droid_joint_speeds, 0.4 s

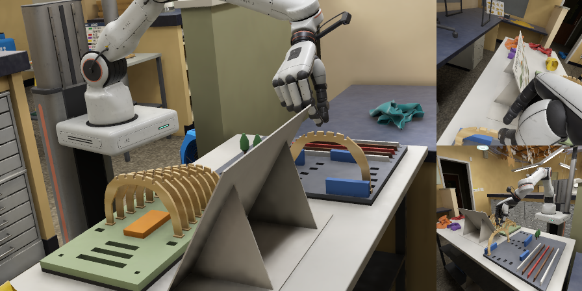R joints -16 43 68 -68 80 103, 817 50 204, 33 0 -94, 6 -100 2, 0, tips 21 51 176, 23 82 178, 9 62 105, -14 57 94, -30 55 84. Torso joints 484. Base. Camera 1503 -1082 575, -64 70 -31, 76 65 -10

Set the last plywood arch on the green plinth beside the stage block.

[-0.01, 0.06, -0.08, 0.00, 0.02, -0.01, 1.00, 0.000, 0.000, 0.000, 0.000, 0.000, 0.000, 0.000, 0.000, 0.000, 0.000, 0.000, 0.000, 0.000, 0.000, 0.000, 0.000, 0.000, 0.000, 0.000]
